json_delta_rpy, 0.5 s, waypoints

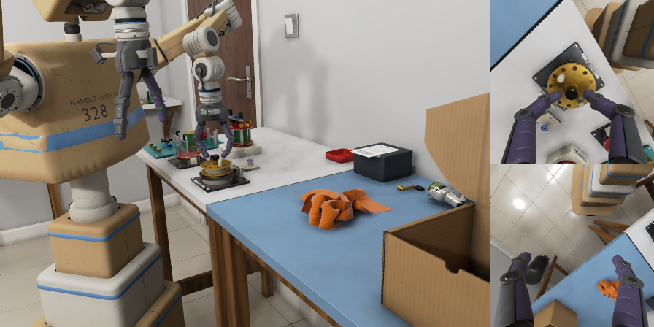R 335 -235 1083, 0 0 -100, 0 100 0, 126, tips 0 -74 146, 0 74 147. L 302 177 908, 0 0 -100, -98 -20 0, 34, tips 0 26 146, 0 -25 147. Base. Camera 769 -939 1236, -31 91 -29, 95 31 -5

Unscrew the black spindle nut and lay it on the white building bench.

{"left": {"position": {"x": 1.3, "y": -0.9, "z": -3.7}, "rotation": {"roll": 0.0, "pitch": -0.1, "yaw": 0.2}, "grip": 0.19, "thumb": {"thumb_x": 0.0, "thumb_y": -5.0, "thumb_z": 0.0}, "index": {"index_x": 0.0, "index_y": 5.0, "index_z": 0.0}}}
